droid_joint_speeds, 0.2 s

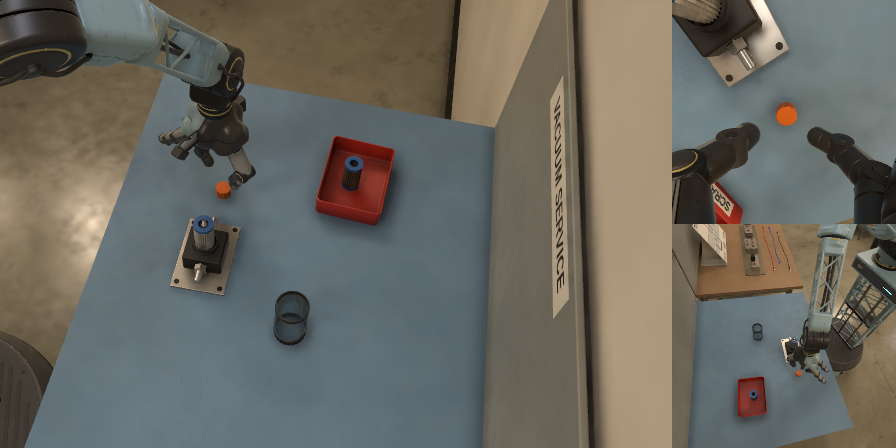R joints 5 57 35 100 -51 38 -71, 702 237 910, 3 1 -100, -64 76 -1, 48, tips 0 -37 176, 30 122 159, 0 35 178, -30 122 159. Torso joints 642. Camera 675 -632 2078, 16 52 -84, 98 -15 10

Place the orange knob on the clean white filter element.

[-0.05, 0.21, 0.03, -0.19, 0.00, 0.13, -0.25, 0.69, 0.000, 0.000, 0.000, 0.000, 0.000, 0.000, 0.000, 0.000, 0.000, 0.000, 0.000, 0.000, 0.000]
